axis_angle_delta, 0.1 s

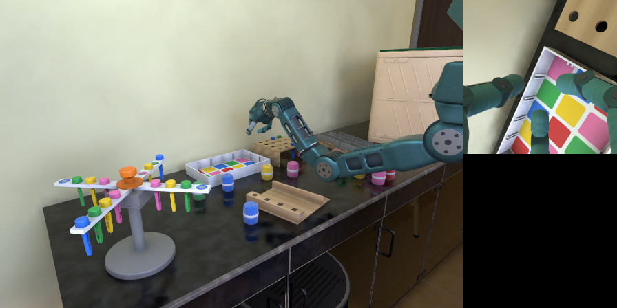R 781 143 168, 69 1 -72, -72 -1 -69, 35, tips 0 -26 153, 23 13 153, -22 13 152. Base. Camera -303 754 475, 86 -40 -32, -43 -90 -4

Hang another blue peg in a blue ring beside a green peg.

position: 2.4 -5.8 -1.3; rotation: 0.02 -0.16 -0.99 5.1; gripper: 3.5; thumb: 0.0 0.0 0.0; index: -0.1 0.0 0.0; middle: 0.0 0.0 0.0
base: 0.0 0.0 0.0
